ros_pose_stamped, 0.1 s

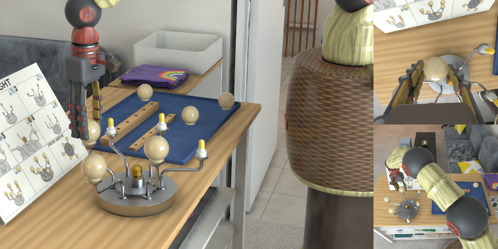R 715 286 1053, 1 1 -100, -43 -90 -1, 55. Base. Camera 436 1673 1602, 3 -93 -36, -100 -3 0
pose: {position: {x: 0.7155, y: 0.2858, z: 1.0528}, orientation: {x: -0.975, y: 0.222, z: -0.004, w: 0.004}}
gripper: {position: 0.0551}
base: {forward: 0.0000, left: 0.0000, turn_left: 0.000}

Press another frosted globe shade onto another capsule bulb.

pose: {position: {x: 0.7154, y: 0.2851, z: 1.0746}, orientation: {x: -0.975, y: 0.222, z: 0.001, w: -0.002}}
gripper: {position: 0.0730}
base: {forward: 0.0001, left: 0.0000, turn_left: 0.000}
